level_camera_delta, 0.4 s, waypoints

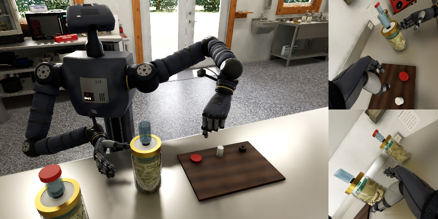R -154 480 555, 93 0 -38, -38 1 -93, 96, tips 15 -12 123, 21 106 124, 4 106 125, -13 107 122, -28 103 103. L 150 419 612, 0 100 0, 57 0 82, 21, tips 15 -21 124, 15 -72 125, 6 -43 74, -10 -40 66, -21 -39 59. Camera 568, -1 48 88, 100 2 0

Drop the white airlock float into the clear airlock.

R500500500t500500500i500500500m500500500r500500500l500502499 L559571535500500499501t500500500i500500500m500500499r500500500l500500500
